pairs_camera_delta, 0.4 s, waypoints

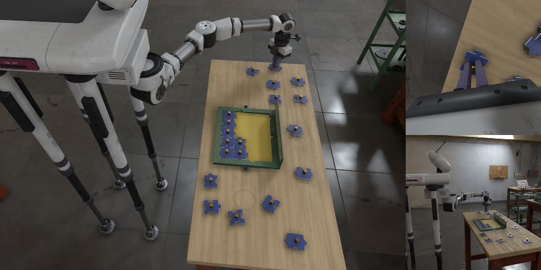R 363 -352 1421, 0 62 78, 53 66 -53, 11. Base. Camera 916, 0 -62 -78

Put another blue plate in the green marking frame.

position x=-5 y=-5 z=-22 rotation rx=+0.0 ry=+0.1 rz=+0.0 grip=-11 | base forward=+1 left=+0 turn_left=+0.0
